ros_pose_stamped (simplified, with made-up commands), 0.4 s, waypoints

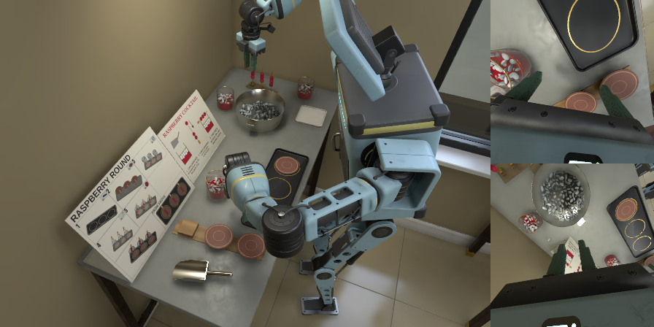R 420 -332 1187, 0 1 -100, -70 71 1, 24. L 432 155 947, 0 -1 -100, -48 88 -1, 110. Base. Camera 376 900 1970, 3 -68 -74, -100 -6 1
right_pose: {position: {x: 0.4201, y: -0.3322, z: 1.1867}, orientation: {x: -0.380, y: 0.925, z: 0.005, w: 0.004}}
right_gripper: {position: 0.0243}
left_pose: {position: {x: 0.4323, y: 0.1546, z: 0.9470}, orientation: {x: 0.248, y: -0.969, z: 0.003, w: 0.000}}
left_gripper: {position: 0.1100}
base: {forward: 0.0000, left: 0.0000, turn_left: 0.000}

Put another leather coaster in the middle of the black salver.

right_pose: {position: {x: 0.4201, y: -0.3322, z: 1.1866}, orientation: {x: -0.380, y: 0.925, z: 0.005, w: 0.003}}
left_pose: {position: {x: 0.4928, y: 0.2458, z: 0.9595}, orientation: {x: 0.216, y: -0.976, z: 0.001, w: 0.003}}
